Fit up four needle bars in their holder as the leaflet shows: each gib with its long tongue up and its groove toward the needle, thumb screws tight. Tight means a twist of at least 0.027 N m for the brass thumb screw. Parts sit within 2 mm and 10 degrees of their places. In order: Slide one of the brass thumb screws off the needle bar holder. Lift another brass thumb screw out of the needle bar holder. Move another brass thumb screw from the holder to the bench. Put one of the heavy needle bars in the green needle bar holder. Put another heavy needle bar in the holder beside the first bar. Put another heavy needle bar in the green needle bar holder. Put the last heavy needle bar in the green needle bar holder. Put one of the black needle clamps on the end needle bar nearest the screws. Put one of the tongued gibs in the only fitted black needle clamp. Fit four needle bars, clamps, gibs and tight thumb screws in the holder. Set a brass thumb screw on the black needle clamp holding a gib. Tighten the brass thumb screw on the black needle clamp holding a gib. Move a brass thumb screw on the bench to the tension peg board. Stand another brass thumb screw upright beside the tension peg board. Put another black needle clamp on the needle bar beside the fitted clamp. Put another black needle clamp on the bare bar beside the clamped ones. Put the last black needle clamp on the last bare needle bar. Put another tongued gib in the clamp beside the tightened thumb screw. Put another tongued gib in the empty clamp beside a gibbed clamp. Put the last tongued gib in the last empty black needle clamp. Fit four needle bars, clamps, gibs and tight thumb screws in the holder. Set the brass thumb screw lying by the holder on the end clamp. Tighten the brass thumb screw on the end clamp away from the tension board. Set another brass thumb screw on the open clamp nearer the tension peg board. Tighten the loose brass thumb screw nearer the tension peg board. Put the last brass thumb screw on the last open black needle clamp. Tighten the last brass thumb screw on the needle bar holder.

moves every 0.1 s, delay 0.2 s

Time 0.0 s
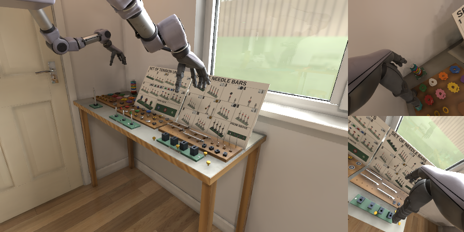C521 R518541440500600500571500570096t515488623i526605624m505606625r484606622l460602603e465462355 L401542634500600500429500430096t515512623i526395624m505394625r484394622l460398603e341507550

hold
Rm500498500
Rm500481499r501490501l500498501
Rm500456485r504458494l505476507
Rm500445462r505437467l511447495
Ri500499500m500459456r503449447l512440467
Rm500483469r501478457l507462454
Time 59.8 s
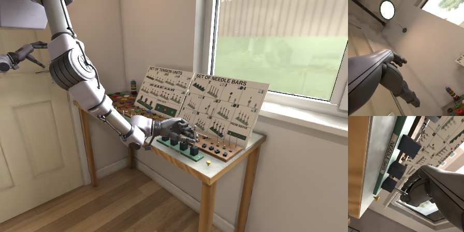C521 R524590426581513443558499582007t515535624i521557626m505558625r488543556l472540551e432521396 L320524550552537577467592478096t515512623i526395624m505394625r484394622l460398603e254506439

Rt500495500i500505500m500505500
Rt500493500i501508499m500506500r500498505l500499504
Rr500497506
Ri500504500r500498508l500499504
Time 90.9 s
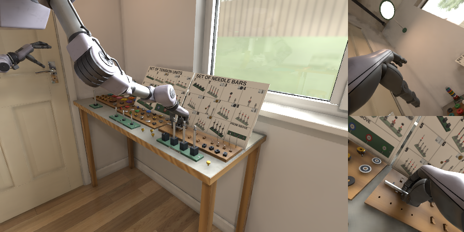C521 R508601482494600506571500571004t515538623i521558625m505557624r489540563l473537557e445520405 L320524550552537577467592478096t515512623i526395624m505394625r484394622l460398603e254506439

Rr500500497l500500498
hold
Rt502515494i499492497m500493496r500501498l500501498
R501499501t502513495i499493497m500494497r500501498l500501498
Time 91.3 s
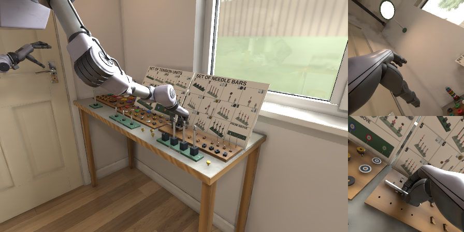C521 R508601482494600506571500571003t515538624i521557625m505556625r489540559l473537555e445520405 L320524550552537577467592478096t515512623i526395624m505394625r484394622l460398603e254506439

Rl500501498
Rt502513496i500494498m500495498r500501499
Rt502513495l500501499
Rt502514495m500494497r500502499
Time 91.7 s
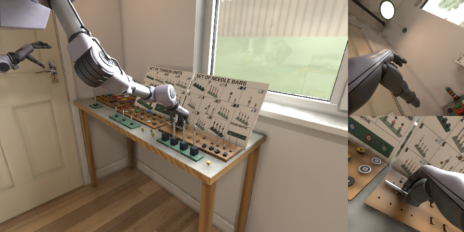C521 R508601482494600506571500571004t515538624i521557624m505556624r488541557l473538552e445520405 L320524550552537577467592478096t515512623i526395624m505394625r484394622l460398603e254506439

hold
R500498500
R500495500499500500500
R499489500497500498500
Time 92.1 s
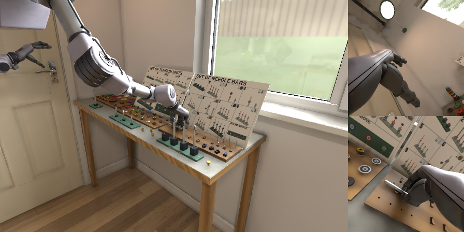C521 R508601482494600506571500571004t515538624i521557625m505557625r488543556l472539552e445520405 L320524550552537577467592478096t515512623i526395624m505394625r484394622l460398603e254506439

R498483499495499494500
R496477496491498489500t501513496l500501499
R494473494486498484500
R490472491482498478500
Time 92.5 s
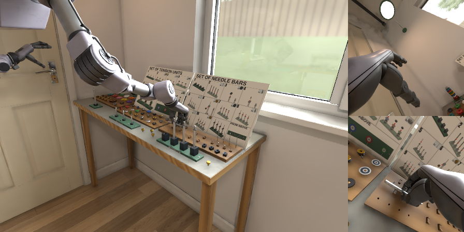C521 R508597482498600502570500571004t515538624i521558625m505557624r488543556l472539551e446518403 L320524550552537577467592478096t515512623i526395624m505394625r484394622l460398603e254506439

R487473486480497474500
R484477481478497473500t501512496m500495498
R484482477477497473500t501511496
R483488475477497472500m500496498
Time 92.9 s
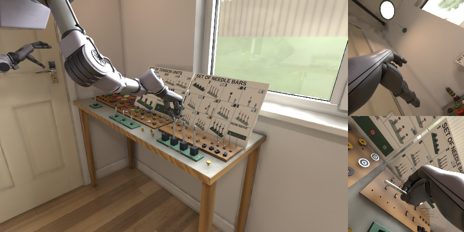C521 R505585477527594479568497574004t515538624i521558625m505557624r488543556l472540551e440519399 L320524550552537577467592478096t515512623i526395624m505394625r484394622l460398603e254506439

R483493474477497472500t501510496i500494498
R483497474476497472500
R485500477477497473500
R488504480478497475500t501512496i499493498m500495498
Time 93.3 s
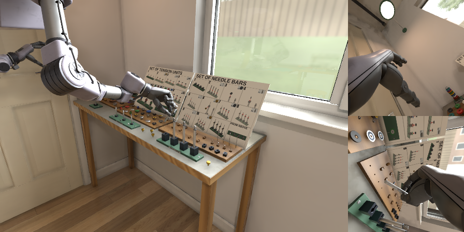C521 R500578466560565454563496577004t515538624i521558625m505557624r488543556l472540551e422526399 L320524550552537577467592478096t515512623i526395624m505394625r484394622l460398603e254506439

R490507484481497478500t501514495i499493497m500494497
R493509489485498482500i499492497
R496510493490499488500
R499508497494499494500t502515495
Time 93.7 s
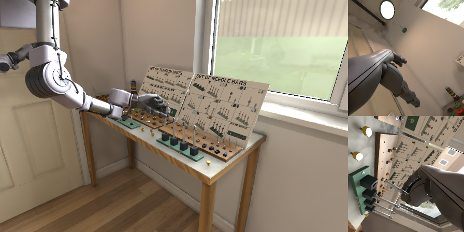C521 R495577458578524443559499581004t515538624i521557625m505557624r488543556l472540551e411529400 L320524550552537577467592478096t515512623i526395624m505394625r484394622l460398603e254506439

R500506498
R500503499
hold
hold
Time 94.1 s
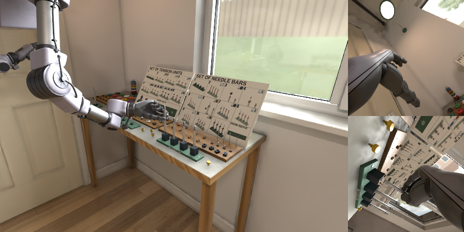C521 R494580456581508442558501582004t515538624i521557625m505557624r488543556l472540551e410531403 L320524550552537577467592478096t515512623i526395624m505394625r484394622l460398603e254506439

R501501500500503502500t501513495m500494498
R502502499499505503500
R501503500
R500503500500501501500
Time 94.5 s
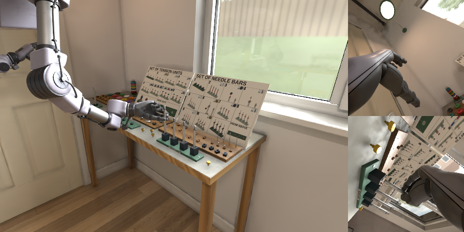C521 R494580455580509441559501581004t515538624i521557625m505557624r488543556l472540551e410531403 L320524550552537577467592478096t515512623i526395624m505394625r484394622l460398603e254506439

hold
Rt502512496i499493498
hold
Rm500495498
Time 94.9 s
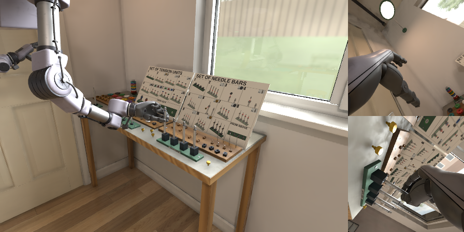C521 R494581455578511439561503579004t515538624i521557625m505557625r488543556l472540551e410532405 L320524550552537577467592478096t515512623i526395624m505394625r484394622l460398603e254506439

Rt501511496
R501502499i500494497
R500504499
R500504499i500494498m500496498
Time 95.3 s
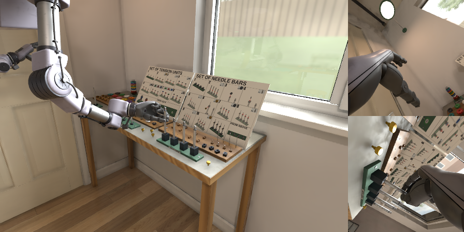C521 R494581455578511439561503579004t515538624i521557625m505556625r488543556l472540551e410532405 L320524550552537577467592478096t515512623i526395624m505394625r484394622l460398603e254506439

R500504500t501512496m500495498
Rt502513496i499493498
Rm500494497
hold
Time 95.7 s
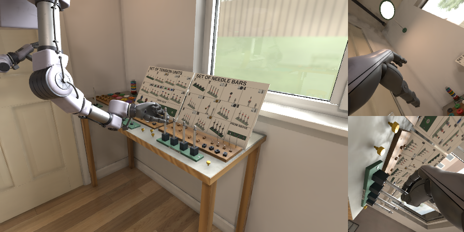C521 R495582455578511439561503579004t514538624i521557625m505557625r488543556l472540551e410532405 L320524550552537577467592478096t515512623i526395624m505394625r484394622l460398603e254506439

Rt504511496
Rt504510497i500494498m500495498
R499499500t501506498
R500496500t501504498i500498499
